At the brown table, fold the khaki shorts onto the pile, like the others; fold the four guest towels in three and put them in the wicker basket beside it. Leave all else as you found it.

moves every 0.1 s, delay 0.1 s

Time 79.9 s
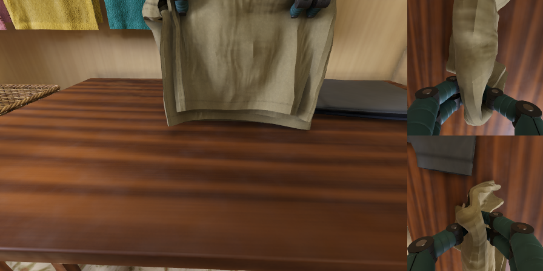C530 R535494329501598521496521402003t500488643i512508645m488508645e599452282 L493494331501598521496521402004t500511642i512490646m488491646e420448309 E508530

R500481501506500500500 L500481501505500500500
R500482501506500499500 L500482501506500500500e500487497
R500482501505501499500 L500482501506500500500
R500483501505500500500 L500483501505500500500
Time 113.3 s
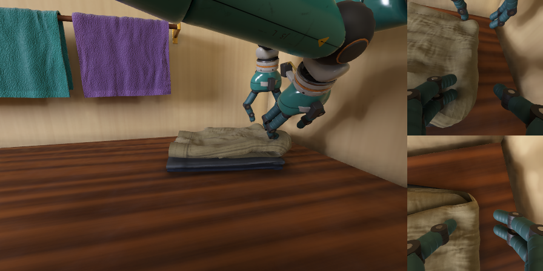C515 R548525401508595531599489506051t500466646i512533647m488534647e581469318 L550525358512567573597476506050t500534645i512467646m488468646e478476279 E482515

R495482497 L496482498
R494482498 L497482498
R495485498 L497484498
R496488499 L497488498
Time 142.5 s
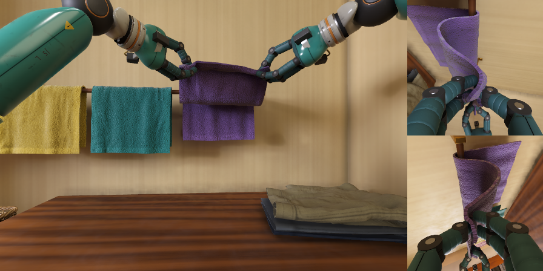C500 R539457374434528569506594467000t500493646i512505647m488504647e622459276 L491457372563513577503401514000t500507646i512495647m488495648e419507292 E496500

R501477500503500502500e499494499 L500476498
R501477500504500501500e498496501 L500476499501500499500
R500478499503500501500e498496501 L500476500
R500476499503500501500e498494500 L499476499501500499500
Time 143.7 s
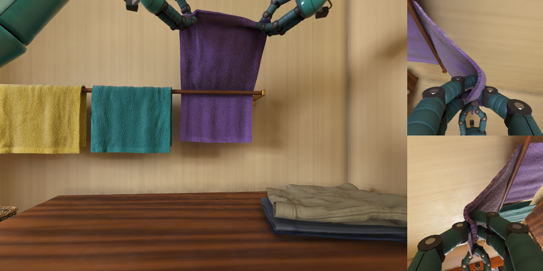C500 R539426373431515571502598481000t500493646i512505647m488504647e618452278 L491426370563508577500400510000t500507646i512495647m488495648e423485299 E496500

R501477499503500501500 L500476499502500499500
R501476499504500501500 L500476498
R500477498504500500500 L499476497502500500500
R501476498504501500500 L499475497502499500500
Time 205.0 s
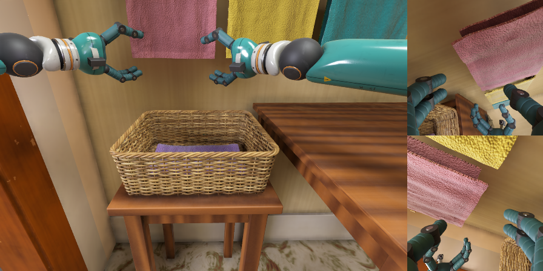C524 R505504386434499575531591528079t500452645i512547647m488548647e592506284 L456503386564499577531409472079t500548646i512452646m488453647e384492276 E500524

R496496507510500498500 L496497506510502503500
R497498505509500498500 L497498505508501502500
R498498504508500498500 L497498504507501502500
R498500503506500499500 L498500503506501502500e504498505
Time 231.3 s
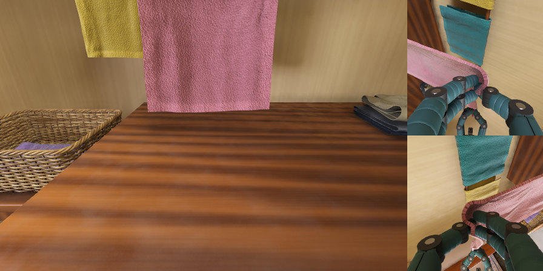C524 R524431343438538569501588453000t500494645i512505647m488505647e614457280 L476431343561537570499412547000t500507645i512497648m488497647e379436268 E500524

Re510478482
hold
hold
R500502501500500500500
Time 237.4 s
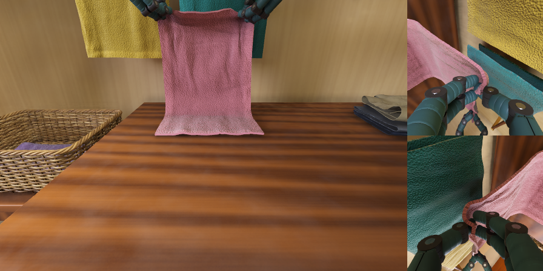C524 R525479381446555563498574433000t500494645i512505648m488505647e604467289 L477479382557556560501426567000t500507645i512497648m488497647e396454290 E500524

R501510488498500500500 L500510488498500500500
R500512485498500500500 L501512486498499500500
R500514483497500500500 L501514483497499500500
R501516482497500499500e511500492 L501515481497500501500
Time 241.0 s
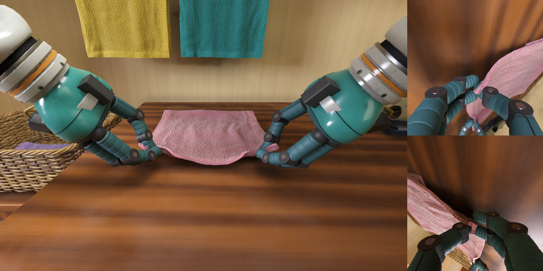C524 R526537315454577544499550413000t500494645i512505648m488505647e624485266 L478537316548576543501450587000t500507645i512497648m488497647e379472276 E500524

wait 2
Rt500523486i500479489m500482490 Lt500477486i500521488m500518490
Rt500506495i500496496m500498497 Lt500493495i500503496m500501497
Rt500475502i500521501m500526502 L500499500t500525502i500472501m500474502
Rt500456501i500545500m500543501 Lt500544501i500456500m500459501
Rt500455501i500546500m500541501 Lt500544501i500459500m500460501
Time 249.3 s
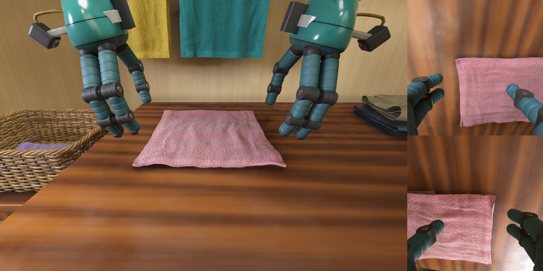C524 R530521320480597516498515401088t500448645i512552647m488552646e611471283 L474521321520597515502485599088t500553646i512448646m488449647e392456288 E500524

R494505523496501495500 L507506523496499505500
R493507524496501495500 L508506524496500505500
R493507525496500495500 L508507525496500506500e527501515
R493507525496500495500 L508507525496499505500
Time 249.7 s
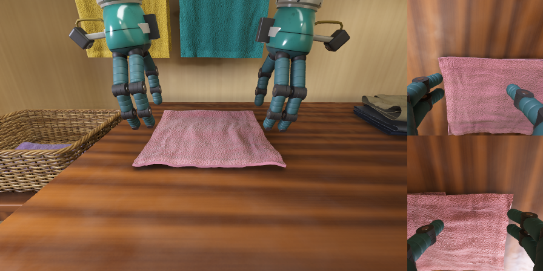C524 R527524331489599508498508400088t500448645i512552647m488552646e602472290 L477524331511599507502492600088t500553646i512448646m488449647e402457294 E500524

R493507524497501495500 L508507524497499505500
R493507522497501495500 L507507522497500505500
R494506520498500496500 L507506520498500504500
R494505518498500497500 L506506518498500503500
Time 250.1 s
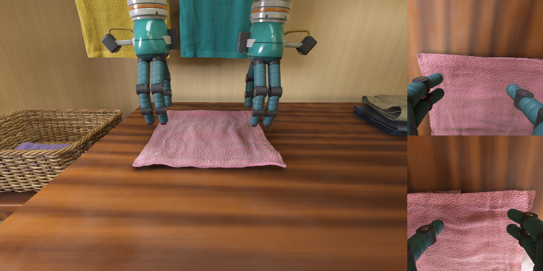C524 R524527341496600502498502400088t500448645i512552647m488552646e590473296 L480527341504600502502498600088t500553646i512448646m488449647e415459300 E500524

R496504515498500497500 L505505514499500503500
R497503511499500498500 L503503510499500502500
R498502505500500499500 L502501506
hold
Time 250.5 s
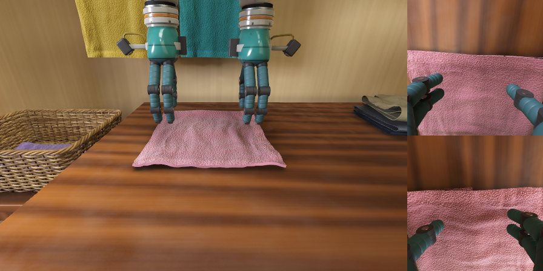C524 R523528346499600500498500400088t500448645i512552647m488552646e582473299 L482528347500600499502501600088t500553646i512448646m488449647e423460302 E500524

hold
L500501500
R500503501 L500504500
R500507501 L500507500
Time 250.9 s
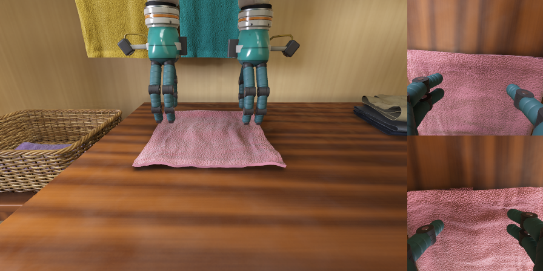C524 R523528346500600500498500400088t500448645i512552647m488552646e581473299 L482529347500600500502500600088t500553646i512448646m488449647e423461303 E500524

R500510500 L500510501
R501511500 L501511501501500501500
R501512501501500499500 L501513500
R500513501 L500513500
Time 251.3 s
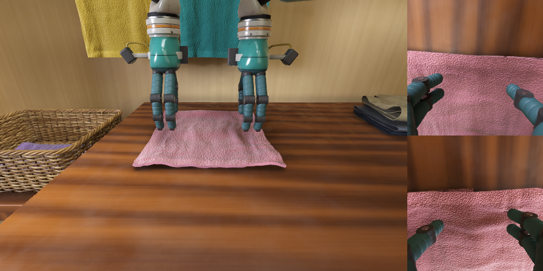C524 R523533347500600500498500400088t500448645i512552647m488552646e581475299 L483533347500600501502499600088t500553646i512448646m488449647e424463303 E500524

R500513500 L500513501
R500512501 L500511501
R501509501 L500509500501500500500
R500507500 L500507500
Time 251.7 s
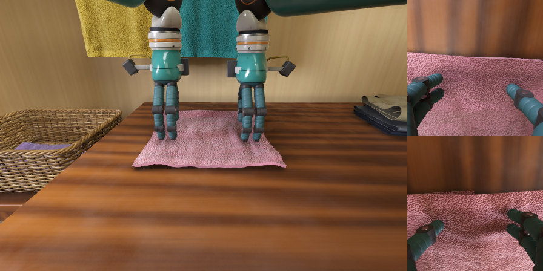C524 R523538347500600501498501400088t500448645i512552647m488552646e581477299 L483538348499600501502499600088t500553646i512448646m488449647e424465303 E500524

R500504500501500500500 L500504500
hold
Ri500498500m500497500
Rt500504501i500495501m500494501
R500501500t500506501i500493501m500493501 L500501500
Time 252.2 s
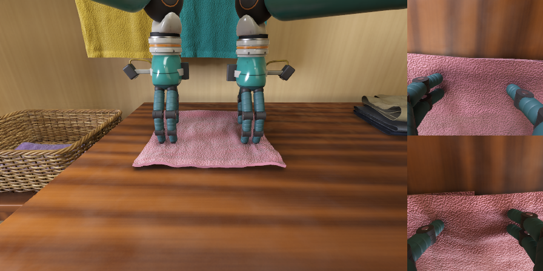C524 R523539347500600502498502400087t500448645i512552647m488552646e581478299 L483539348499600502502498600088t500553646i512448646m488449647e424466303 E500524

R500502500i500495500 L500502500
R500503500t500503500m500497500 L500503500
Rt500501500 L501504501t500502500i500502500
R500503500 L501504501t500497500i500505500m500504500
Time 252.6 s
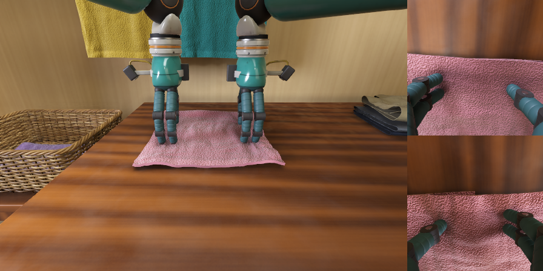C524 R523539347500600502498502400078t500452646i512547647m488547647e581478299 L483540348499600502502498600088t500553646i512448646m488449647e424467303 E500524

R500504500i500499500 L500504500t500492500i500509500m500508500
Lt500490500i500510500m500509500
Lt500493500i500507500m500507500
hold
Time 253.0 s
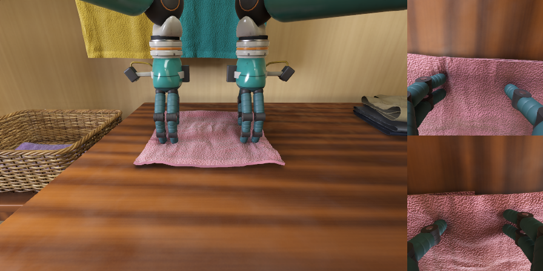C524 R523540347500600502498502400078t500451646i512546647m488546647e581478299 L483540348500600502502498600078t500548646i512454646m488453647e425467303 E500524

Lt500499500
hold
Rt500503500i500498500m500497500 Lt500497500i500503500m500504500
Rt500511500i500491500m500491500 L499504500t500487499i500510500m500511500
R500504500t500521498i500483499m500483499 Lt500477497i500518498m500519498
Rt500529495i500478497m500477497 Lt500472495i500523497m500523497
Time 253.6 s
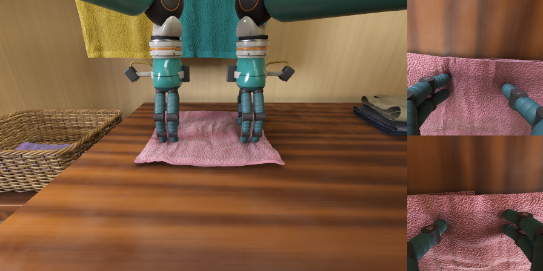C524 R523540347500600502498502400077t500452646i512546647m488546647e581478299 L483540348500600502502498600073t500546646i512457646m488456646e425467303 E500524

Rt500528493i500478496m500477496 Lt500474493i500522496m500523496
Rt500524492i500479495m500478495 Lt500479494i500520496m500520496
Rt500517494i500482496m500482496 L500503500t500484495i500517496m500517496
R500502500t500512497i500485497m500485497 Lt500488497i500514497m500513497
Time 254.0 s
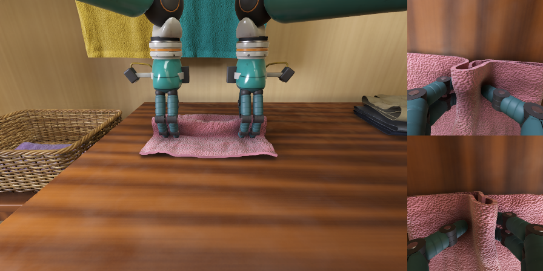C524 R523540347500600502498502400018t500485640i512520643m488519643e581479299 L483541348500600502502498600014t500514639i512483642m488483643e424467303 E500524

R500502500t500509498i500489498m500488498 L500503500t500489497i500512498m500512498
R500503500t500510498i500489498m500489498 Lt500488496
Rt500511496i500489497m500488496 L499504500t500487495i500513496m500513496
Rt500512496i500488497m500487496 Lt500486494i500513496m500513495
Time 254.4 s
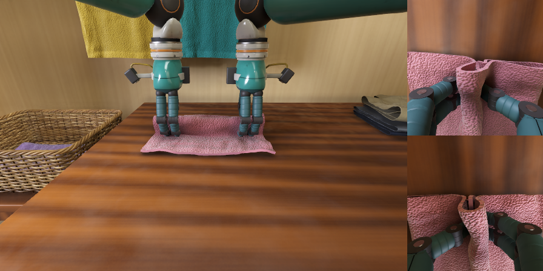C524 R523541347500600502498502400005t500490640i512512643m488512644e581479299 L483541348499600502502498600006t500512641i512489643m488488644e425467303 E500524

R501504501t500513495i500487496m500486495 Lt500485494m500513495
Li500514495
Rt500514494i500486495m500485495 Lm500514495
Ri500486494m500485494 L499504500t500484493i500515495
Rt500515493 Lm500515494
R500504501i500486494 Li500515494
Lt500483492
Rm500484494 Li500515494m500515494
L499504500
Ri500485494
R501503501 Lm500516493
Li500516493
R501504501t500516493m500484493
hold
hold
Rt500516492i500484493
Rm500483493
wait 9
R500500501 L499500501
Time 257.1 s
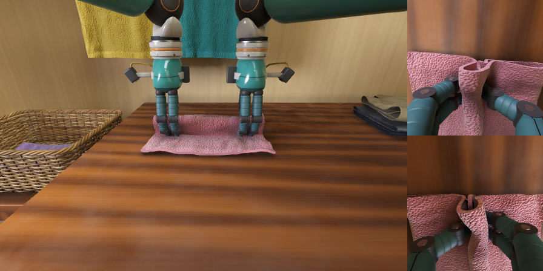C524 R523540347500600502498502400004t500491642i512511645m488511645e581479299 L483541348500600502502498600006t500512642i512489645m488489645e425467303 E500524

R500495501 L499495501500500500500
R500491501 L499490501t500482491
R501486501501500500500t500517492 L500486500
R500483501 L500483500501500500500
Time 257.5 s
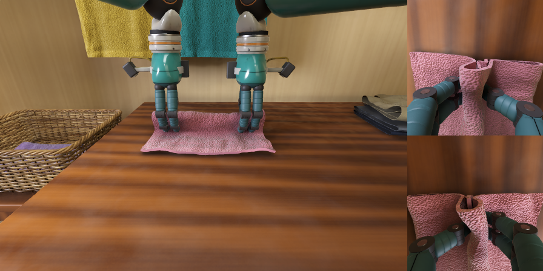C524 R523537347500600502498502400004t500490642i512511645m488511646e581477299 L483538348500600502502498600005t500512642i512490645m488490645e424466303 E500524

R500482501i500484493m500483492 L500482500
R500482501501500500500 L499481501
R500481501m500482492 L500481501501500500500
R500481501501500500500t500517491 L500480500
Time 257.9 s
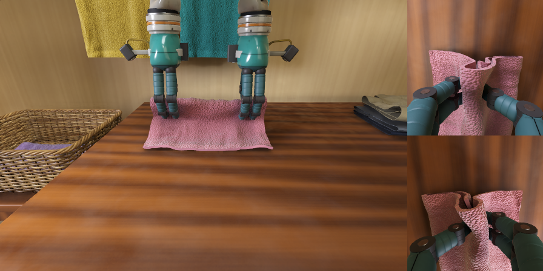C524 R523529348500600504498504400004t500491642i512511645m488511646e582474299 L483530348500600503502497600005t500512642i512490645m488490645e423462303 E500524

R500481501501500500500i500483492 L500480500501500500500
R500482501501500500500 L500481501501500500500
R500482502501500500500 L500482502502500500500
R500483502502500500500 L500483502
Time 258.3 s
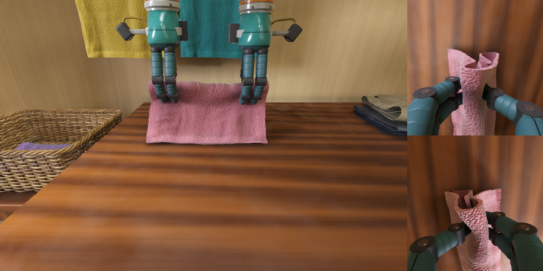C524 R523521348500600505498505400004t500490642i512511645m488511646e582469299 L483521348500600505502495600005t500512643i512490645m488490645e423457302 E500524

R500484503503500500500 L499485503502500500500
R500485507504500500500 L499485507504500500500
R499485511505500500500 L499484511505500500500
R499485515506500500500 L499485515506500500500
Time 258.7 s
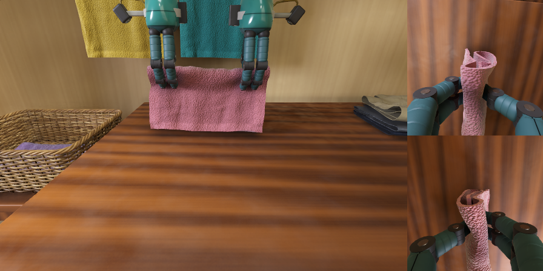C524 R523514351500599510498510401004t500490642i512511645m488511646e582466299 L483514351500599510502490599005t500512643i512490645m488490645e422454302 E500524

R498485517507499500500 L498485517507500500500
R498486518507499500500 L498486517508500500500
R499487517507500500500t500518491 L498488517507500500500
R499490514506500500500 L499491514506500500500
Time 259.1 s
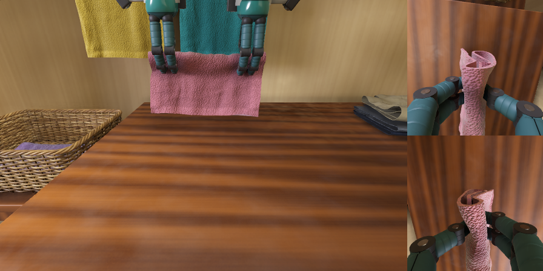C524 R522508358500598520499520402004t500490643i512511645m488511646e580462300 L482508358500598520502480598005t500512643i512490645m488490645e422451301 E500524

R499493511504500500500 L499492511504500500500
R500496506503500500500 L499495506
L500499502501500499500
hold
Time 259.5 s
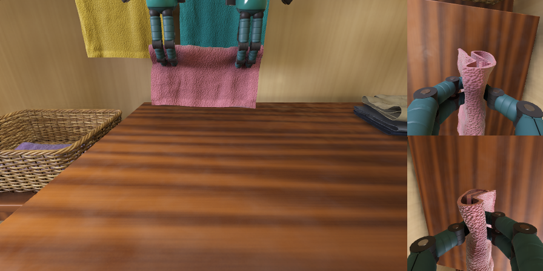C524 R522505362500597526499526403004t500490643i512511645m488511646e579461300 L482505362500597525502475597005t500512643i512490645m488490645e423450301 E500524

hold
hold
hold
hold
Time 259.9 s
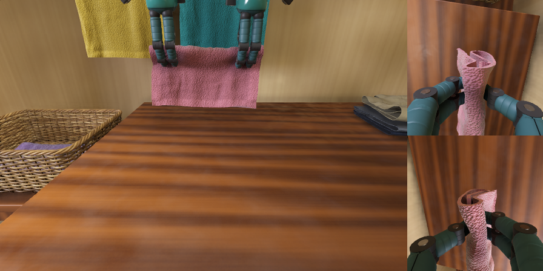C524 R522505362500597526499526403004t500490643i512511645m488511646e579461300 L482505362501597525502475597005t500512643i512490645m488490645e423450301 E500524

hold
B500501500
B500503500
B500506500
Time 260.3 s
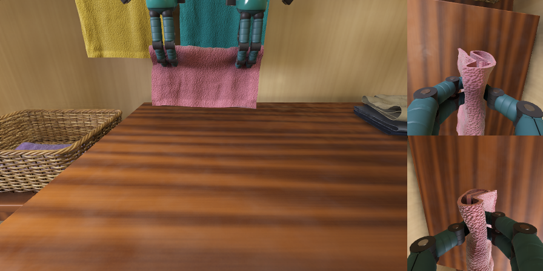C524 R522505362500597526499526403004t500490643i512511645m488511646e579461300 L482505362501597525502475597005t500512643i512490645m488490645e423450301 E500524

B500510500
B500513500
B500516500
B500519500
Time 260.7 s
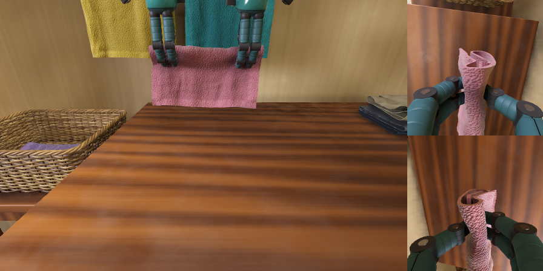C524 R522505362500597526499526403004t500490643i512511645m488511646e580461300 L482505362501597525502475597005t500512643i512490645m488490645e424450301 E500524

B500521500
B500523500
B500526500
B500528500
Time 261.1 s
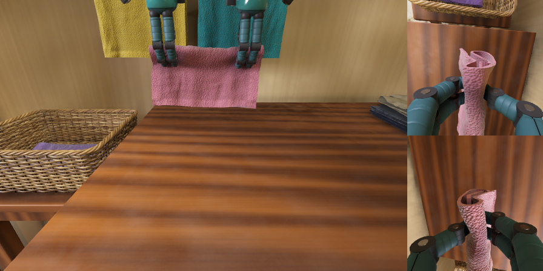C524 R522505362500597526499526403004t500490643i512511645m488511646e581461300 L482505362501597525502475597005t500512643i512490645m488490645e424450301 E500524

B500530501
B500532501
B500534500
B500536500
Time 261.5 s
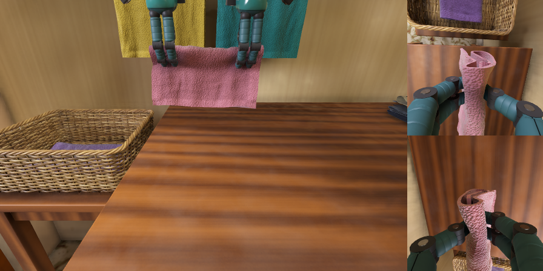C524 R522505362500597526499526403004t500490643i512511645m488511646e581461300 L482505362501597525502475597005t500512643i512490645m488490645e425450301 E500524

B499537500
B499538500
B500538500
B500539500
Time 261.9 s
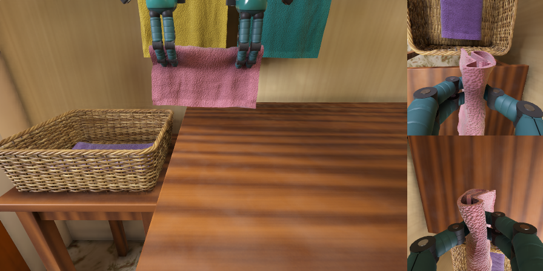C524 R522505362500597526499526403004t500490643i512511645m488511646e579461300 L482505362501597525502475597005t500512643i512490645m488490645e423450301 E500524

B500540501
B500540501
B500539500
B500539500
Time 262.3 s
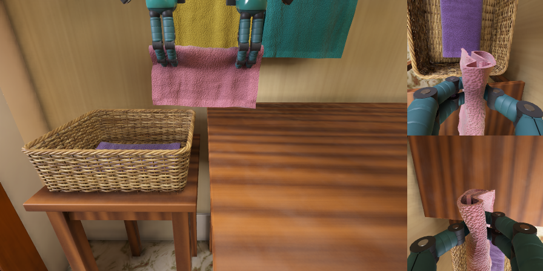C524 R522505362500597526499526403004t500490643i512511645m488511646e582461300 L482505362501597525502475597005t500512643i512490645m488490645e425450301 E500524

B500539500
B500538500
B500537500
B500536501
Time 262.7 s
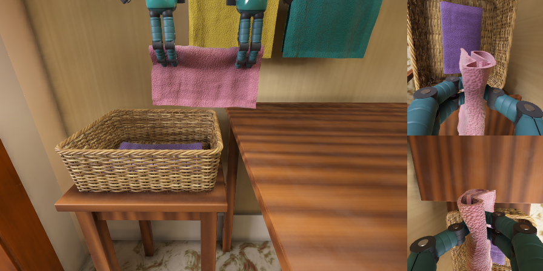C524 R522505362500597526499526403004t500490643i512511645m488511646e581461300 L482505362501597525502475597005t500512643i512490645m488490645e425450301 E500524

B500534501
B500532500
B500531500
B499529500
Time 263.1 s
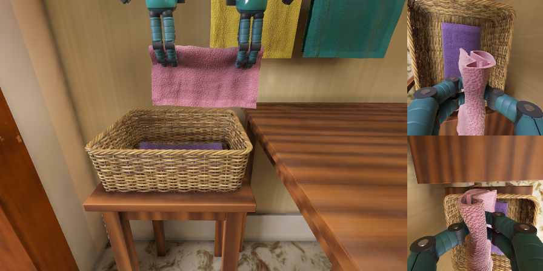C524 R522505362500597526499526403004t500490643i512511645m488511646e581461300 L482505362501597525502475597005t500512643i512490645m488490645e425450301 E500524

B499526500
B500524500
B500521500
B500519500
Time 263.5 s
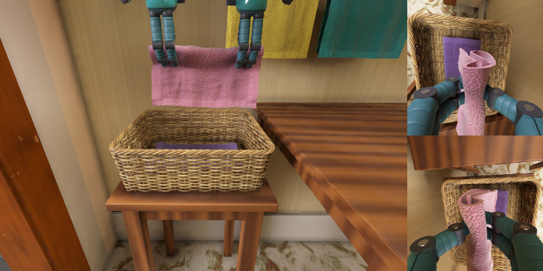C524 R522505362500597526499526403004t500490643i512511645m488511646e580461300 L482505362501597525502475597005t500512643i512490645m488490645e424450301 E500524

B500516500
B500513500
B500510500
B500507500
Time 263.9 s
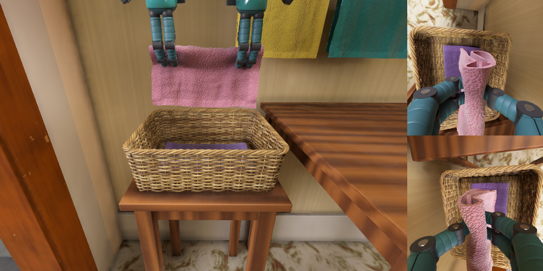C524 R522505362500597526499526403004t500490643i512511645m488511646e580461300 L482505362501597525502475597005t500512643i512490645m488490645e424450301 E500524

B500504500
hold
hold
hold
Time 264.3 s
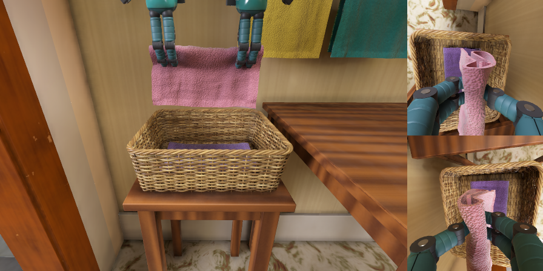C524 R522505362500597526499526403004t500490643i512511645m488511646e579461300 L482505362501597525502475597005t500512643i512490645m488490645e423450301 E500524

hold
hold
hold
hold
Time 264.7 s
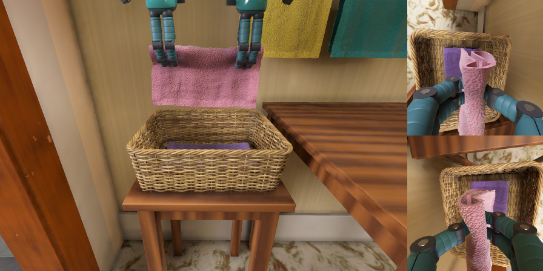C524 R522505362500597526499526403004t500490643i512511645m488511646e579461300 L482505362501597525502475597005t500512643i512490645m488490645e423450301 E500524

hold
hold
R500504503501500500500 L501504503501500500500
R501509507502500500500 L501509507502500500500
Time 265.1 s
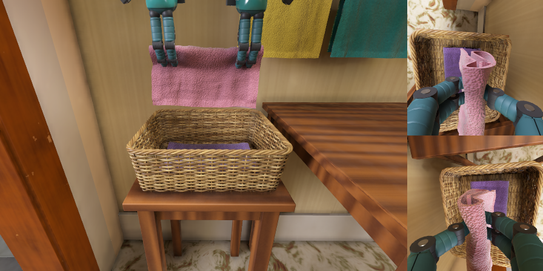C524 R522505362500597526499526403004t500490643i512511645m488511646e579461300 L482505362501597525502475597005t500512643i512490645m488490645e423450301 E500524

R502513511503500500500 L501513511503500500500
R502515513504500500500 L502515513504500500500
R502517514505500500500 L503517515505500500500
R503518515505500500500 L503518516505500500500t500481490
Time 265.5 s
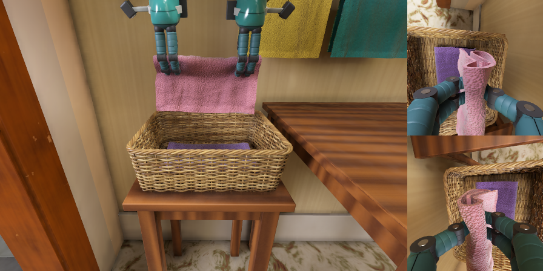C524 R523511367500595530498530405004t500490643i512510645m488511646e579463300 L483511367501595530502470595005t500512643i512491645m488491645e424453302 E500524

R503519515505500500500 L503518516505500500500
R503520515505500499500 L502520516505500500500
R502520515505500499500 L502520516505500500500
R502519515504500500500 L502519515505500500500
